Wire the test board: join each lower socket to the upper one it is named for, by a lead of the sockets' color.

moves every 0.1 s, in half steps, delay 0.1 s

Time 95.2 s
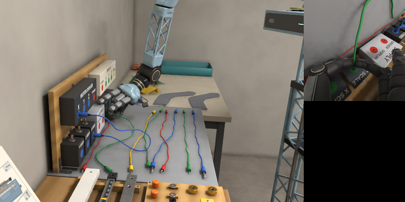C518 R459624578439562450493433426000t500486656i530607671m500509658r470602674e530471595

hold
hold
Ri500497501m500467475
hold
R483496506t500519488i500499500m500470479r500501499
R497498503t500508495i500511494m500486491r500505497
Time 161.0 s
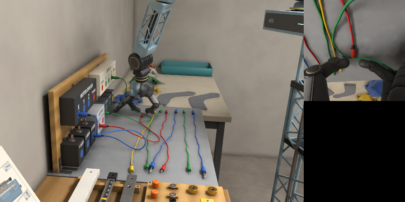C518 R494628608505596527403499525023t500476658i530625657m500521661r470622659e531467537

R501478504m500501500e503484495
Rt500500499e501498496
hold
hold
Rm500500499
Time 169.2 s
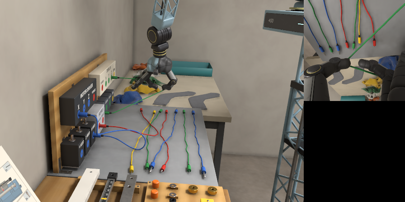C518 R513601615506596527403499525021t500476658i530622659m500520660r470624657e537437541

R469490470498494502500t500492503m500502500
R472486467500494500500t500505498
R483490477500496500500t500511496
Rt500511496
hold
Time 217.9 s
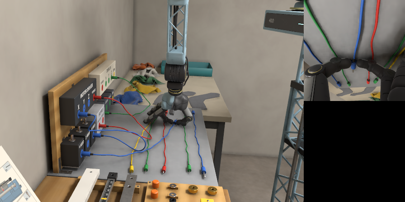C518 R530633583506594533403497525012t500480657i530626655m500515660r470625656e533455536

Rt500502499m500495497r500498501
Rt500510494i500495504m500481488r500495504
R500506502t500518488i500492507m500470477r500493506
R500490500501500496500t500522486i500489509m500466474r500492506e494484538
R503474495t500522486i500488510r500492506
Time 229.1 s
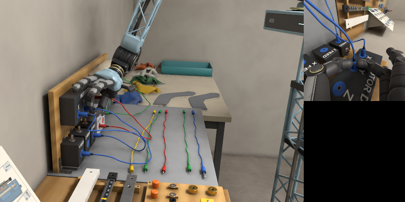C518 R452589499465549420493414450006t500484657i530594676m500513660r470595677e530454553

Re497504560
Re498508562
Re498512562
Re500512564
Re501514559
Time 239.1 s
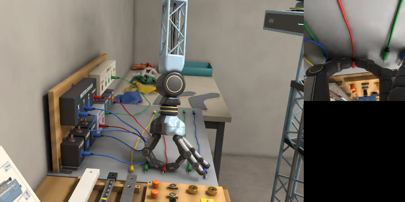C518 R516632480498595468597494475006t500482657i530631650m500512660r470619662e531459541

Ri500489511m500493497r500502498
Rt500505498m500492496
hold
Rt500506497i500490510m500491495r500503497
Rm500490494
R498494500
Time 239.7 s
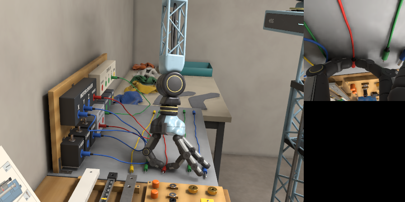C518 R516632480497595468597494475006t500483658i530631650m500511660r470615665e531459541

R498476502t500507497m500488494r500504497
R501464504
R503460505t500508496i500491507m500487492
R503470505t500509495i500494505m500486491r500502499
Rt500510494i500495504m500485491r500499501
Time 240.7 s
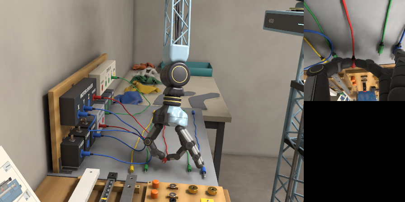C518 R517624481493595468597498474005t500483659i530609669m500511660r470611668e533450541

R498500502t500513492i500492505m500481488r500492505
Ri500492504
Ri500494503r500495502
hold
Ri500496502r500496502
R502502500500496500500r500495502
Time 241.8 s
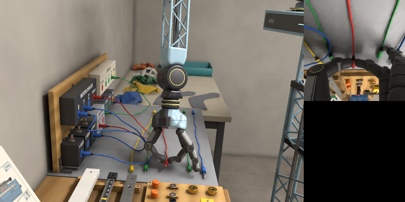C518 R518628481499596470599497488005t500483659i530595676m500511660r470595676e532453539

R504522501t500518488i500499500m500473481r500501499
R502520502t500519488i500499500r500503499
Rt500519487i500501500m500472480r500505498
Rt500520487r500505498
Rt500520486i500499501m500471479
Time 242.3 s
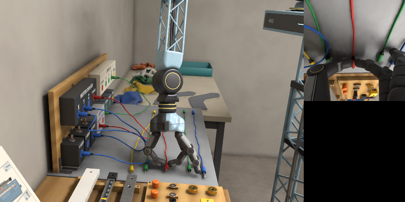C518 R518630481504596473600494493005t500483659i530601673m500511660r470598675e532456539

Ri500497501r500502499
Rt500521485m500470478
hold
Rt500514492i500498502m500480488
Rt500502499i500500501m500496498
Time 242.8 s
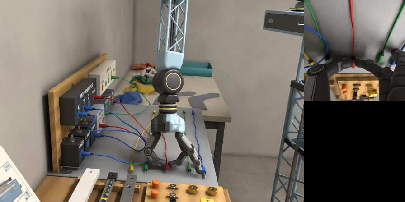C518 R518631481504596473600494494005t500483659i530604671m500511661r470600674e532456539

Rt500499500m500501500
Ri500498501
Rt500498500i500499501
Rt500498500i500498501m500502500
Rt500495500m500505500
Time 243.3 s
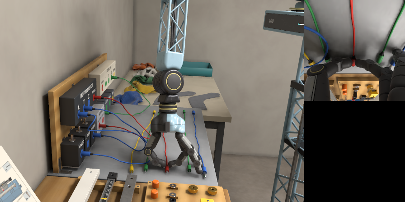C518 R518631481503596473600495494006t500482659i530608670m500512661r470600674e532456538

Rt500494499i500503498m500508499r500511494
Rt500493499i500506496m500509500r500516490
Rt500496499i500511492r500516489
Rt500499499i500511491r500512491
Ri500511491m500501500r500509492
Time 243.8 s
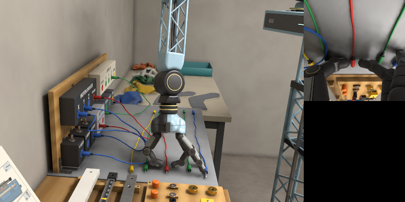C518 R518631481502596472600496494022t500475658i530615665m500521661r470614665e532457538

Ri500508493r500507495
Ri500503497
hold
Ri500499501r500501499
R500502502500500502500
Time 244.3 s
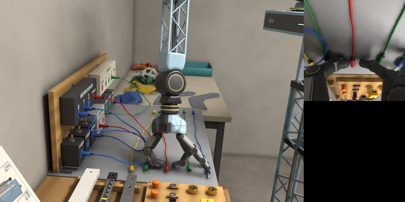C518 R518632481501596472600497494023t500476658i530625656m500522661r470624657e532457538

R501506504
R501508504501500504500
hold
R500502502
hold
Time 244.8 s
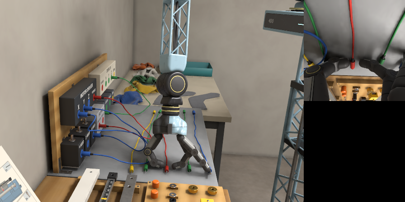C518 R519633482499596473600499494023t500476658i530625656m500522661r470624657e532457536

hold
hold
hold
hold
R499504496t500501500m500498499
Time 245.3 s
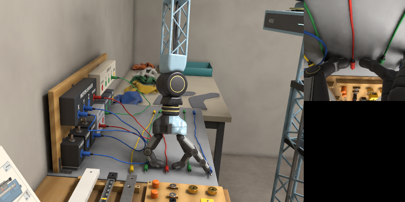C518 R518633482500596473600499494023t500476658i530625656m500522661r470624657e532457536

R498508492t500504500m500495499
R501508494t500505500i500499501m500495500
Rm500495501
Rt500503501m500496501
Rm500496501
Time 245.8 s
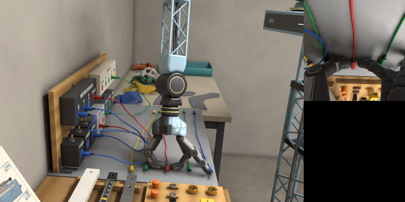C518 R518633481500596473600499494014t500480657i530627655m500517659r470624657e532458536

Rt500503501m500495501
Rt500503501
Rt500502499i500497503m500494497r500500501
R502504500t500512493i500493506m500480487r500496504
R502490502t500520487m500468476r500493506
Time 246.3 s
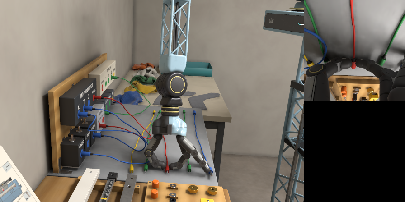C518 R518633481499596473600499494007t500482657i530627655m500513660r470624657e532457535

R503470503498500500500t500523485i500493506m500466472r500493506
R503458505498500500500i500493506r500492506
R501458506500500498500t500520487i500492506m500468476r500492506
R502474502t500517489i500492506m500472480r500492506
R500490500t500514492i500492506m500476485r500492505
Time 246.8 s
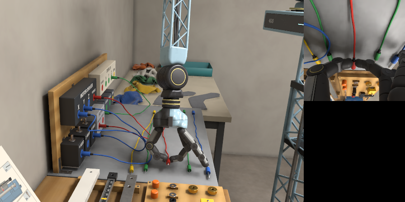C518 R519626482500596472600498494004t500484657i530617663m500511660r470614665e533451538

Rt500511494i500492505m500481489r500492505
Ri500492505m500482489r500492505
Ri500492505r500492505
Ri500492505
R500496502500502500500i500492504r500497501
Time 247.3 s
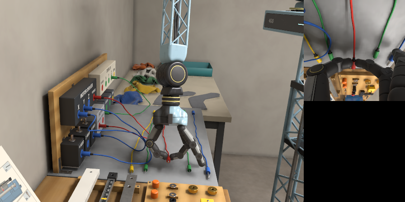C518 R519625482501596472600498494005t500484658i530605671m500511660r470603673e533450538

R504474518500508498500
R506448538499514494500
R508434562498520490500i500497501r500497501
R507434576499528488500t500512493m500480487r500496502
R502452580499532486500t500514491m500476484
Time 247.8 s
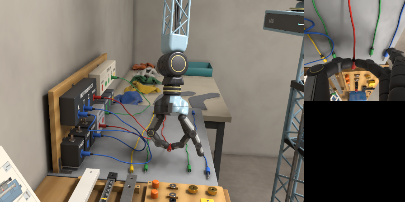C518 R520616489501596472599494484005t500484658i530597675m500511660r470599675e534441547

R499472578496534484500t500517490m500473481
R497486579496534482500t500519488m500470478
R493490579494536483500t500521486m500467474r500499500
R495492577492536483500t500523484m500465470
R495494579492534483500
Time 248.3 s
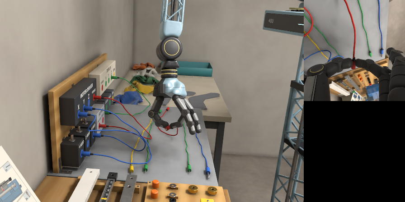C518 R520608510505595468587480455004t500484658i530595676m500511660r470595676e535435572

R493494577493534485500
R490496576491536486500t500522484
R490496572489534486500t500520486i500499501m500468474
R486498573489534488500t500522484m500465470
R481502570489536488500t500521485m500466472r500499500
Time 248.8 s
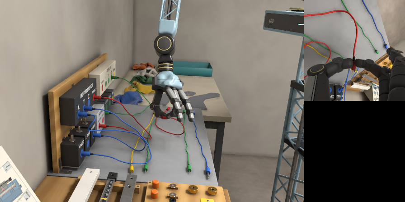C518 R518606530506591459564465432003t500484658i530595676m500511660r470594676e539439601

R478506566487536489500t500518488i500497501m500470477r500498501
R473508561486534491500t500519487i500499500m500469476
R464512559486534491500t500521485m500466472r500501500
R458518550486536493500t500522484m500465470
R451524546484536493500i500501499
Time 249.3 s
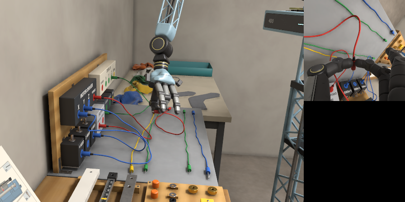C518 R511608547499585448536452420003t500484658i530593677m500511660r470593677e548448628

R444526541483536496500
R437530541483534496500e530574561
R429532530483532498500e522576544
R424532517483530498500e518582535
R425530505484524500500
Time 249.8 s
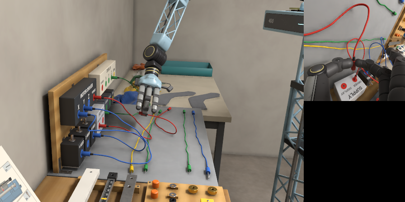C518 R495615557486577438507439421003t500484658i530594676m500511660r470594677e555466644

R429528495486518501500
R433526486486514503500t500524484i500501500m500464470
R441522483488512503500
R465512489
R488504494498504502500
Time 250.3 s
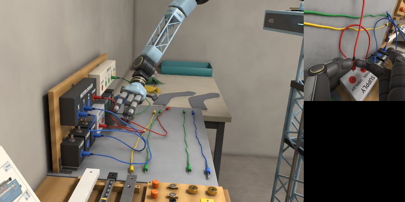C518 R477622556476569432494429430003t500485658i530595676m500511661r470594677e556486646

Rt500522484i500499501m500464471
Rt500520487i500495502m500468476r500496501
Rt500517490i500492503m500472481r500493503
Rt500513492m500477485
Rt500512493i500498501m500479487r500498501
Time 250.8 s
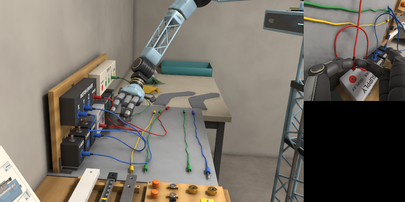C518 R475622555474568431494428431003t500485658i530591678m500511661r470591678e556488646

Ri500503499r500502499
Ri500505498r500504498
hold
Ri500503499r500504498
hold
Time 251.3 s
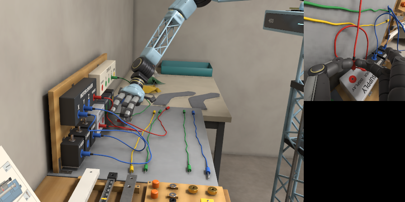C518 R475622555474568431494428431003t500485659i530592677m500511661r470591678e556488646

hold
hold
R482500500494500499500
R463502500489500498500
R457506501487502497500
R457506499487502499500e492538483
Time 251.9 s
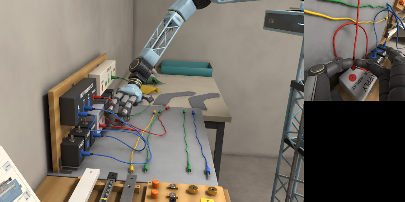C518 R471622555474565429494425434003t500485659i530594677m500511661r470594676e556491645

R463504500490502500500e490530482
R469502501t500513491i500501499m500477485e488518482
R482500502t500516490m500474482e494506491
Rt500518488m500471479r500499501e498504498
Rt500520486m500468475
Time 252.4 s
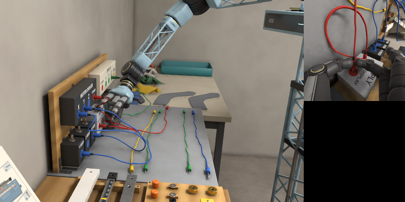C518 R463623555474560425493421439003t500485658i530594676m500511661r470596675e553497641

Rt500522484m500465472
Rt500524482m500462468
R500500498500500498500
hold
hold
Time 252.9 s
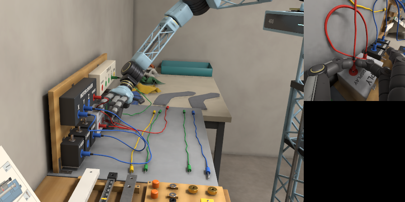C518 R463623555474560425493421439003t500485658i530594676m500511661r470597675e553497641

hold
hold
R494502501
R490502500
R488500501
R488500503
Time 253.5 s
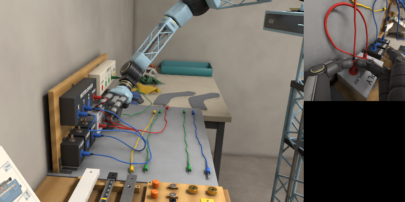C518 R462623555474560424493421439003t500485658i530594676m500511661r470597675e553498640

hold
R492500502
hold
hold
R495498505t500522485m500465473r500497501
R495496507t500519487m500469477
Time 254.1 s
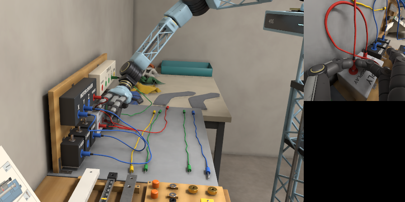C518 R462623555474560424493421439003t500485658i530594676m500511661r470597675e553498640

R496494509t500518488m500471479
R496492511t500517489m500473481
R496494511t500516490m500474482
Rt500515490m500475483
R496496509500502500500m500476484
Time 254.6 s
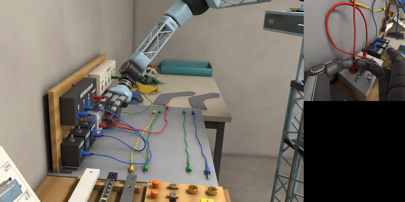C518 R462622556475560424493421439003t500484659i530594676m500511662r470596675e553497640

Rt500515491
Rm500477484
Rt500514491
hold
Rm500477485
